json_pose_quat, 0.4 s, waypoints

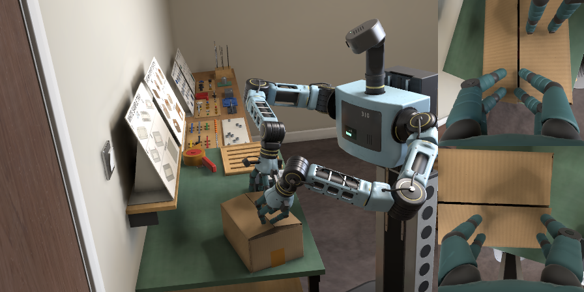R 482 -72 959, 24 -2 -97, -11 -99 0, 93, tips 19 -54 131, 19 55 132, -19 54 132, -19 -54 132. L 553 69 963, 16 -53 -83, -95 14 -28, 18, tips 19 20 131, 19 -15 131, -19 -16 131, -19 13 130. Base. Camera 1245 1256 1756, -39 -84 -37, -88 46 -11
{"right": {"position": [0.482, -0.072, 0.959], "rotation": [0.005, 0.991, -0.054, 0.120], "gripper": 0.093, "thumb": [0.019, -0.054, 0.131], "index": [0.019, 0.055, 0.132], "middle": [-0.019, 0.054, 0.132], "ring": [-0.019, -0.054, 0.132]}, "left": {"position": [0.553, 0.069, 0.963], "rotation": [0.106, 0.596, -0.749, 0.269], "gripper": 0.018, "thumb": [0.019, 0.020, 0.131], "index": [0.019, -0.015, 0.131], "middle": [-0.019, -0.016, 0.131], "ring": [-0.019, 0.013, 0.130]}, "base": [0.000, 0.000, 0.000]}

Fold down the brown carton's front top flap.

{"right": {"position": [0.482, -0.072, 1.019], "rotation": [0.008, 0.991, -0.059, 0.119], "gripper": 0.073, "thumb": [0.019, -0.043, 0.131], "index": [0.019, 0.046, 0.131], "middle": [-0.019, 0.044, 0.131], "ring": [-0.019, -0.045, 0.131]}, "left": {"position": [0.569, 0.067, 1.023], "rotation": [0.107, 0.596, -0.749, 0.271], "gripper": 0.067, "thumb": [0.019, 0.041, 0.131], "index": [0.019, -0.042, 0.131], "middle": [-0.019, -0.043, 0.131], "ring": [-0.019, 0.054, 0.129]}, "base": [0.000, 0.000, 0.001]}
